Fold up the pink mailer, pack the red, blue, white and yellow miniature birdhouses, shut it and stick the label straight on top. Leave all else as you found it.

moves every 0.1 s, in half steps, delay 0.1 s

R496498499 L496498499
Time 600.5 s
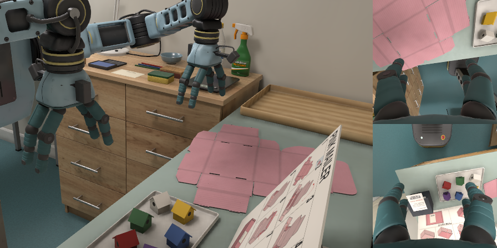C523 R454572391500600500562500579111t519434631i519566631m481566631r481434631e392528346 L512576477500600500438500422112t519566631i519434631m481434631r481566631e468547533

R496494499 L498492500
R496480499e502482502 L498480500e502482498
R498462500e502464502 L498460500e502464498
R498444502e502448502 L496444499e502448498
R496436501e502444502 L496436501e503444497
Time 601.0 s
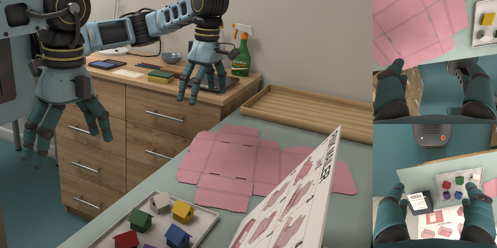C523 R454570391500600500562500579111t519434631i519566631m481566631r481434631e392525346 L513573477500600500438500422112t519566631i519434631m481434631r481566631e468545533

R496438499e502446502 L496438501e502444498
R496448499e502448500 L496446499e500446500
R498464500e502458498 L496464499e500454502
hold
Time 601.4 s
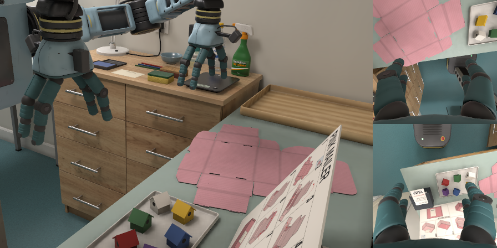C523 R454560391500600500562500579111t519434631i519566631m481566631r481434631e392516346 L512563478500600500438500422112t519566631i519434631m481434631r481566631e468536533

hold
hold
L498496500
hold
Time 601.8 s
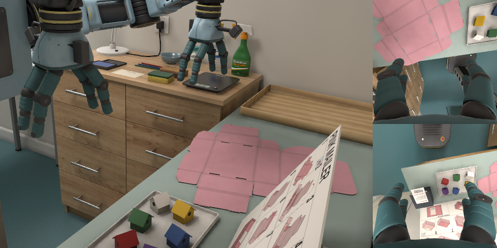C523 R454557391500600500562500579111t519434631i519566631m481566631r481434631e392513346 L512561478500600500438500422112t519566631i519434631m481434631r481566631e467532534

hold
hold
B499504501
B498511502
B496519504
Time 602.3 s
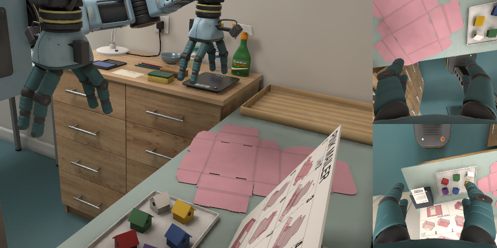C523 R454557391500600500562500579111t519434631i519566631m481566631r481434631e393513346 L512561478500600500438500422112t519566631i519434631m481434631r481566631e468532534

B494526505
B492534507
B491541508
B490547510
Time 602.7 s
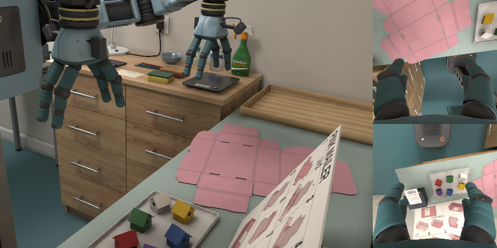C523 R460557404500600500560500580111t519434631i519566631m481566631r481434631e401513360 L517561492500600500439500421112t519566631i519434631m481434631r481566631e472532550

B488551511
B487556512
B486560512
B486562512
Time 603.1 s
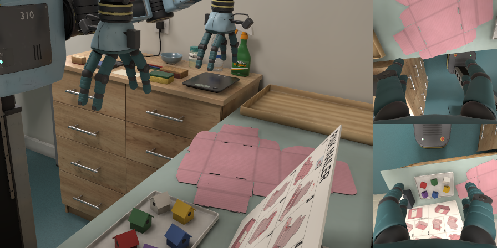C523 R470557424500600500558500581111t519434631i519566631m481566631r481434631e411513376 L524561513500600500442500419112t519566631i519434631m481434631r481566631e477532567

B486563513
B486564513
B486564513
B486562513
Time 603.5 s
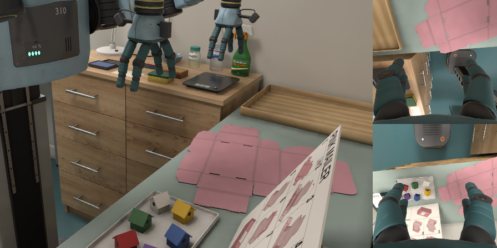C523 R482557452500600500555500583111t519434631i519566631m481566631r481434631e425513402 L533561543500600500445500417112t519566631i519434631m481434631r481566631e484532595

B486560513
B487556512
B488551510
B490546509
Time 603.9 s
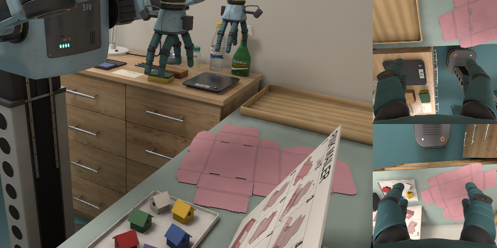C523 R493557479500600500552500585111t519434631i519566631m481566631r481434631e437513427 L541561572500600500448500415112t519566631i519434631m481434631r481566631e489532622

B491540508
L497498497 B493533507
B494526506
B496519504
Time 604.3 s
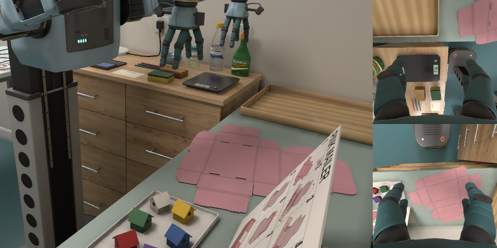C523 R500557500500600500550500587111t519434631i519566631m481566631r481434631e446513447 L546561594500600500450500414112t519566631i519434631m481434631r481566631e493532644

B498511502
hold
hold
hold
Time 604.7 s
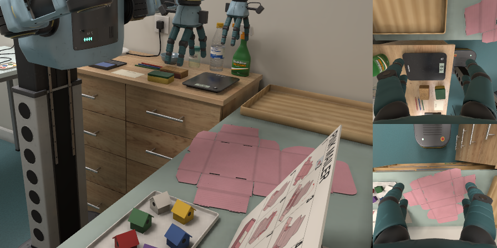C523 R502557504500600500549500587111t519434631i519566631m481566631r481434631e447513450 L547561599500600500450500413112t519566631i519434631m481434631r481566631e494532647

hold
hold
hold
hold
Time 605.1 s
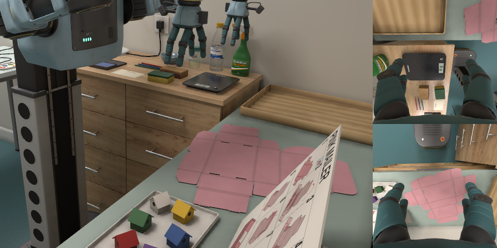C523 R501557504500600500549500587111t519434631i519566631m481566631r481434631e448513450 L546561598500600500450500413112t519566631i519434631m481434631r481566631e494532647

hold
E499500
E485502
E458507
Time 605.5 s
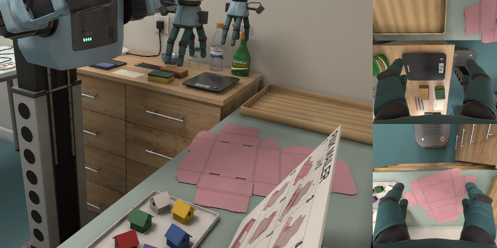C523 R501557503500600500549500587111t519434631i519566631m481566631r481434631e447513450 L547561598500600500450500413112t519566631i519434631m481434631r481566631e494532647

E424513
E391518
E369521
E360523
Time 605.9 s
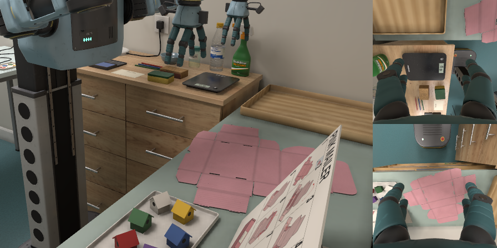C523 R501557504500600500549500587111t519434631i519566631m481566631r481434631e447513450 L547561598500600500450500413112t519566631i519434631m481434631r481566631e494532647

E367522
E388518
E422512
hold
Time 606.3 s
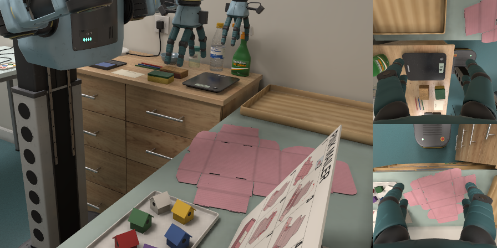C523 R501557504500600500549500587111t519434631i519566631m481566631r481434631e447513450 L547561598500600500450500413112t519566631i519434631m481434631r481566631e494532647

hold
hold
hold
hold
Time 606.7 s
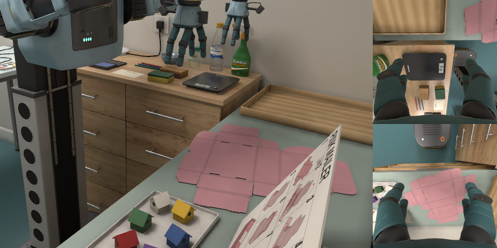C523 R501557504500600500549500587111t519434631i519566631m481566631r481434631e447513450 L547561598500600500450500413112t519566631i519434631m481434631r481566631e494532647

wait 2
R516520473497498492500t500512500i500488500m500488500r500512500 L507518474498500494500t500488500i500512500m500512500r500488500
R533540445492494484500 L519538449497498488500
R548558420488492479500t500511500i500489500m500489500r500511500 L528554426494498484500t500489500i500511500m500511500r500489500
R552562412487492477500t500510499i500490499m500490499r500510499 L530558420493500483500t500489499i500510499m500510499r500490499
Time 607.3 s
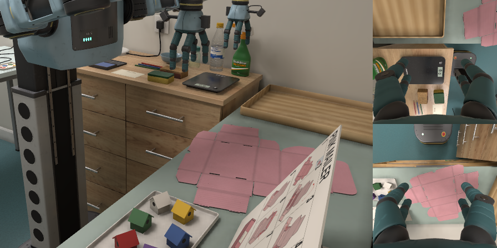C523 R505561499505600498548500588095t519445632i519556632m481556632r481444632e447514448 L549565594503600499451501413096t519555631i519444632m481444632r481556632e495532646

R552564412487492477500t500511500i500490500m500490500r500510500 L530560420492500481500t500489500i500511500m500511500r500489500
R553564414488492474500t500511500i500489500m500489500r500511500e483526471 L529560421492500481500t500489500i500511500m500511500r500489500
R553564414488490474500t500512500i500489500m500489500r500511500e481526472 L529560421491498479500t500488500i500512500m500512500r500488500
R553564414487490473500t500511500i500489500m500489500r500511500 L530560420491498479500t500488500i500511500m500511500r500489500
